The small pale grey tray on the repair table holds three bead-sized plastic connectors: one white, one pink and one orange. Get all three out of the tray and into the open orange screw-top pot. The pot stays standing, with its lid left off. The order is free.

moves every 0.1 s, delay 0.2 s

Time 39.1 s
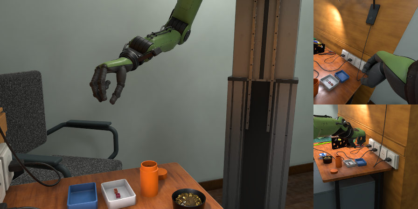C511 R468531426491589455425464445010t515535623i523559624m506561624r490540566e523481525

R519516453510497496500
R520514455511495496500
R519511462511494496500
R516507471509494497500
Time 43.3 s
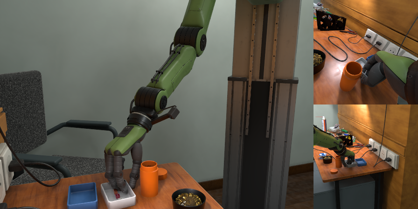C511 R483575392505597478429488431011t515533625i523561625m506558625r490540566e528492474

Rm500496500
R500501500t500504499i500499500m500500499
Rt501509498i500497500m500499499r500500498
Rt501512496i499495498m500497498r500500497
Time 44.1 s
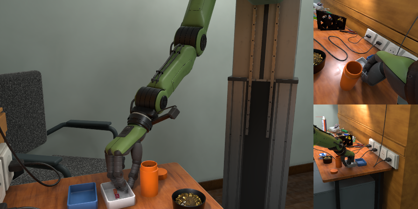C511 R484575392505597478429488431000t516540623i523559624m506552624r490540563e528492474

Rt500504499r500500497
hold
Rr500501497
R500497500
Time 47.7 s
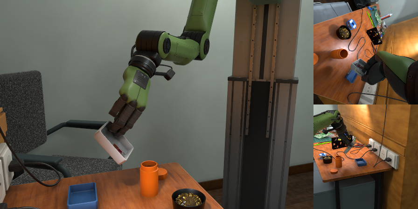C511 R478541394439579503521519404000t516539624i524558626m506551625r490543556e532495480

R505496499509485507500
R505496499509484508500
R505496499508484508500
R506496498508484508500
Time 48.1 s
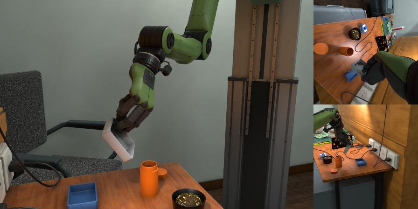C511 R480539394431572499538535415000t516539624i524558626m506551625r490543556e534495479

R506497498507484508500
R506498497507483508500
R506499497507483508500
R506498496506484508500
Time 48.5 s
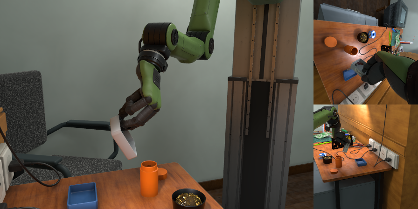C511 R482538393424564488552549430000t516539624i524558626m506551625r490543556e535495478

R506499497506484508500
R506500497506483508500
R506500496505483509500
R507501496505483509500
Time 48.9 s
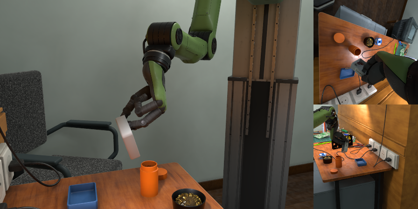C511 R484537391422557475561561449000t516539624i524558626m506551625r490543556e537496477

R507501496505483508500
R507502496505483508500
R507503496504483509500
R507504497504484509500
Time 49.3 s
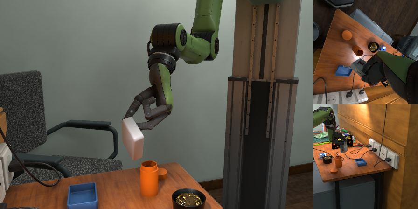C511 R487537389423550460563572469000t516539624i524558626m506551625r490543556e540496477

R507503498504485508500
R506503498503488506500
R505503498502491505500
hold
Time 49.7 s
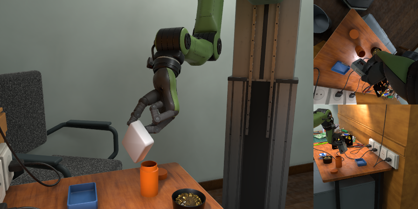C511 R490538387429543445558580488000t516539624i524558626m506551625r490543556e542497478

hold
R500499500500500500500
hold
hold
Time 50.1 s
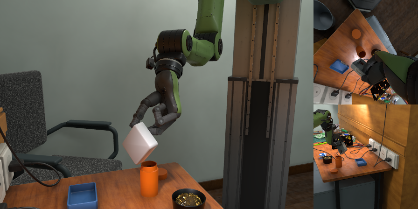C511 R491539386431542441556582492000t516539624i524558626m506551625r490543556e543497478

R500500500
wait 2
R504500502498496504500
R507501503495493507500
R510504505492492510500
R510504506490492511500
R509505508489494511500
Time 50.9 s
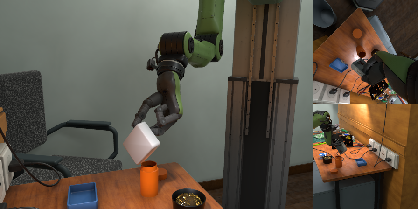C511 R492539387432537437553585492000t516539624i524558626m506551625r490543556e545498481

R507505508489496510500
R506505507490498508500
R506504506491499507500
R505503505493499506500
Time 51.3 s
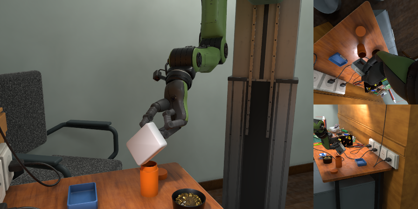C511 R496540389433516427540590483000t516539624i524558626m506551625r490543556e551500490

R504503505494499505500
R503502504495500504500
R503502504495500504500
R503502503495500504500
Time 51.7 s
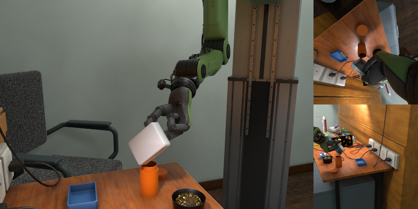C511 R498541391434502425533591474000t516539624i524558626m506551625r490543556e554501495

R503502503495500504500
R503503503495500504500
R503503503495500504500
R502503503495500504500
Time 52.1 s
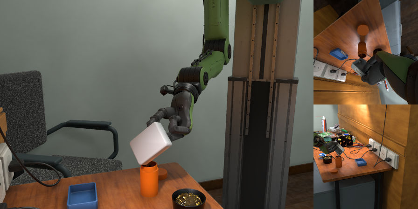C511 R499541393434493425528590467000t516539624i524558626m506551625r490543556e556501498

R502502503495500504500
R503502503495500504500
R503503504495500503500
R503503504495500503500
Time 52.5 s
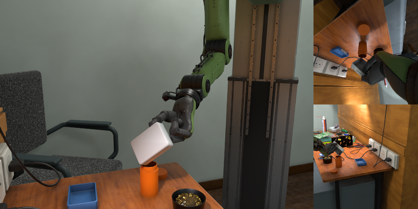C511 R500542394435484426523589461000t516539624i524558626m506551625r490543556e557501499

R502503503495500504500
R502502502
hold
R500500500
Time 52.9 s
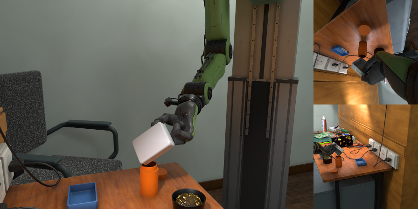C511 R501543396436475427518587454000t516539624i524558626m506551625r490543556e557501500

hold
R499500500500500499500
R498498500498501496500
R495496500496503492500
R491494500494506485500
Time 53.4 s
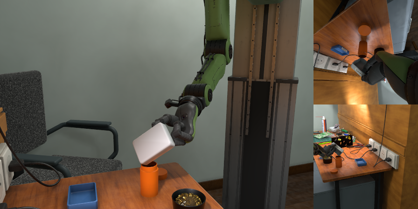C511 R501543396436474428518587454000t516539624i524558626m506551625r490543556e557501500

R488492500492508479500
R486491499491510475500
R485492499490511474500
R484493498491511474500
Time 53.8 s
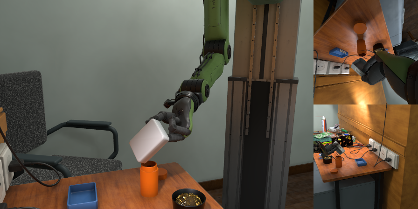C511 R497541396426482435530578445000t516539624i524558626m506551625r490543556e556501501

R484495498492512474500
R484496498492512474500
R485498499492513474500
R485500499493514474500
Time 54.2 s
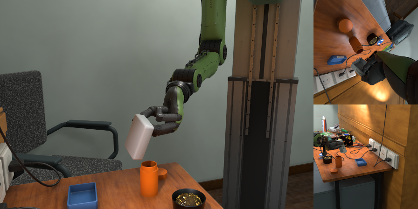C511 R490539396415505448546555430000t516539624i524558626m506551625r490543556e551501500

R486502499494515474500
R487505500494515474500
R488506500494516475500
R489508502495517475500
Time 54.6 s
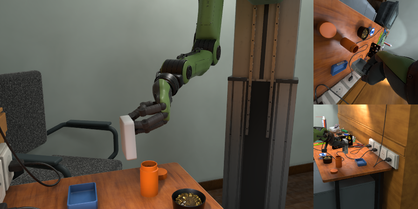C511 R484540396413534463547529416000t516539624i524558626m506551625r490543556e545501497

R491509503495517476500
R492511504495518476500
R493511503495519477500
R494511502494519477500
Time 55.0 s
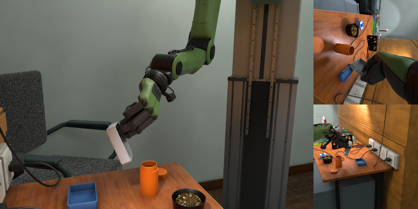C511 R480545398424561479532508405000t516539624i524558626m506551625r490543556e539500494

R495510501493520478500
R496509499491520479500
R497508497490520480500
R499509496489520480500
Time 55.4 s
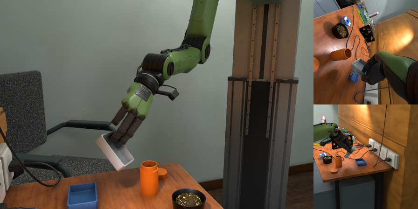C511 R478550399444582492504493400000t516539624i524558626m506551625r490543556e535499491

R501509494488520481500
R503511493488519481500
R505513493487519481500
R506517493486519481500
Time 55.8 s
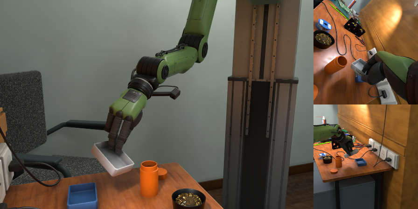C511 R478554397467594491472481406000t516539624i524558626m506551625r490543556e532498488

R506522494487518481500
R506527497489515484500t499505498i500498499
R505529499492511488500
R503526500495506493500
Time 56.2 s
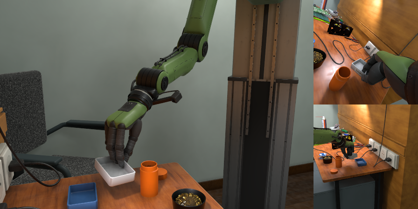C511 R481562394490597479443477421000t516539624i524558626m506551625r490543556e532497485

R501520500
R500513500
R500509500
R499505500
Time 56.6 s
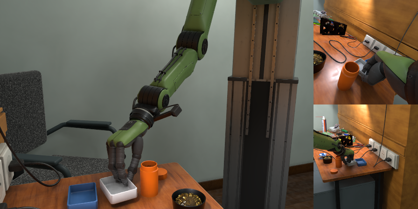C511 R483572393499596471432478430000t515539624i524557625m506550625r490543556e530495480

R500503501
hold
R500501500
hold
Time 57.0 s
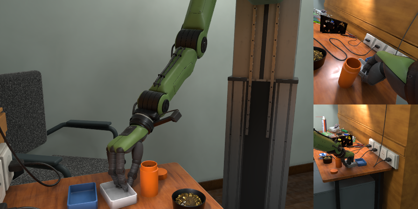C511 R483575393499596471432478430000t515539624i524557625m506550625r490543556e529494478

hold
Rm500496498
Rt500502500i500499500m500499500
Rt500499500i500501500m500501500
Rt500498500i500502500m500502500
Rt500497500i500504500m500504500
R500501500t500495500i500505500m500505500
Ri500503500m500510501r500498504
Ri500501500m500511501r500499505
R500499500t499499500i500499500m500510501r500499505
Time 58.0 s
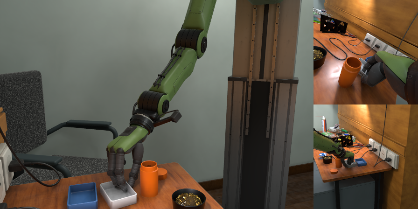C511 R483575393499596472432478430009t516534624i524562625m506554624r490543556e529494477

R500495499499500501500m500502500r500499506
R499490499497500502500m500498500
R499482500495500503500r500499504
R500475500494499503500
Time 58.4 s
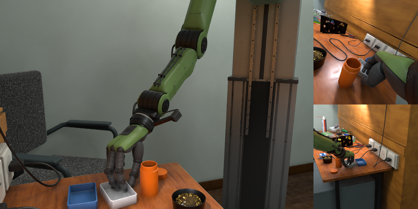C511 R483574393498596470433477430015t515532624i524562625m506564625r490541563e530494478

R499466498494499504500
R496461494495499504500t500495500i500505500m500505500
R489461483498500502500t500487500i500513500m500513500
R482464472502501499500t500484500i500515500m500515500
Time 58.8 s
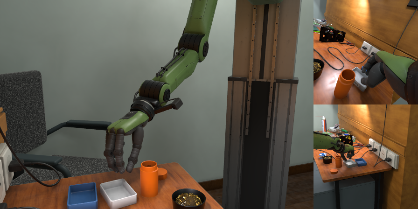C511 R482562392494593463435468431014t515532624i524562625m506562625r490540566e532497486

R476471464505502497500i500511500
R475481465507503496500
R479486471506503496500
R486489480505502497500
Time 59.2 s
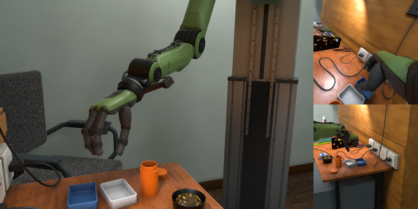C511 R474549381494594466433471432045t515517624i524577625m506577625r490540566e528494479

R493493491
hold
hold
hold
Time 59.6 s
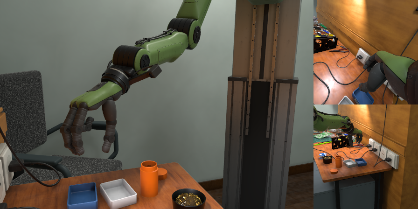C511 R469545374497596472430478432047t515516624i524577625m506578625r490540566e522486467

hold
hold
hold
R500500500
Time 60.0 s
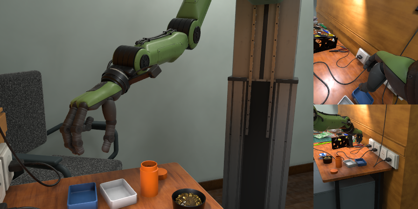C511 R469545374497596472430478432047t515515624i524577625m506578625r490540566e522486467

hold
hold
hold
hold
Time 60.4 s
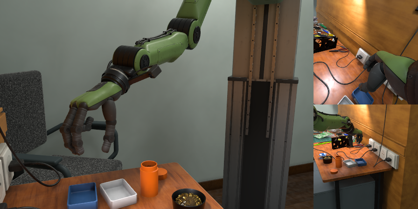C511 R469545374497596472431478432047t515515624i524577625m506578625r490540566e522486467

done
